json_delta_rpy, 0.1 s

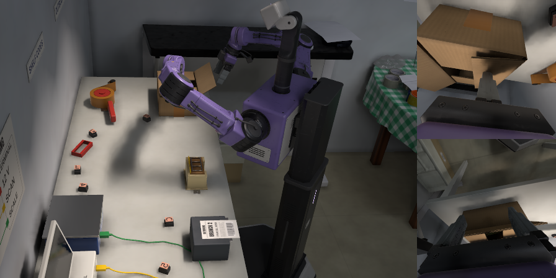R 422 -207 989, 30 23 -93, -60 80 0, 93. L 552 -17 981, 38 -52 -76, 80 60 0, 0. Base. Camera -462 1522 1971, 38 -73 -57, -86 -51 7

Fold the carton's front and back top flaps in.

{"right": {"position": {"x": 4.3, "y": 3.2, "z": 1.6}}}
